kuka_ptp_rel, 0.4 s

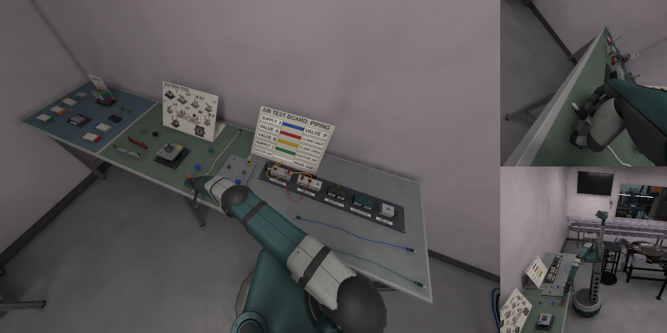R joints -62 92 46 2 -20, 397 648 857, 23 -1 -97, 20 98 3, 12, tips 17 28 106, 18 66 108, 6 44 74. Torso joints 858. Base. Head 18 55. Camera 9 195 1799, 55 18 -82, 31 -95 0

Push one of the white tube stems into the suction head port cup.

GRIP(3.5)
SET_thumb({thumb_x 0.8, thumb_y 5.5, thumb_z -0.8})
SET_index({index_x 0.8, index_y -8.5, index_z -0.1})
